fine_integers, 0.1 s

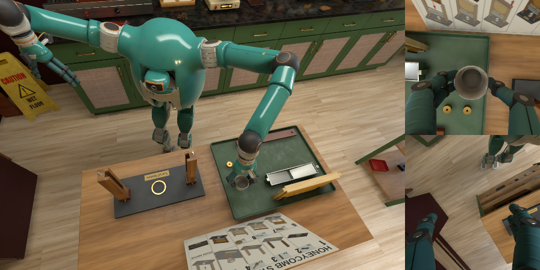R 344 -306 1207, 0 0 -100, 0 100 0, 126, tips 0 -75 146, 12 74 147, -12 74 147. L 506 449 977, 22 12 -97, 44 -90 -1, 47, tips 0 32 145, 12 -32 147, -12 -32 147. Base. Camera 794 301 1742, -53 -5 -85, -19 98 6
34367,-30559,120714,7,-31386,-17,12610,0,-7491,14558,1152,7366,14673,-1151,7365,14673,50593,44898,97710,-29723,-6933,-3801,4657,0,3187,14518,1152,-3201,14655,-1152,-3158,14660,0,0,0

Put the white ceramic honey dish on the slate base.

34356,-30563,120707,6,-31389,-15,12610,0,-7487,14559,1152,7360,14675,-1152,7360,14675,47471,39618,98185,-29748,-6936,-3736,3196,0,1536,14050,1151,-1813,14359,-1152,-1674,14362,-1,18,2
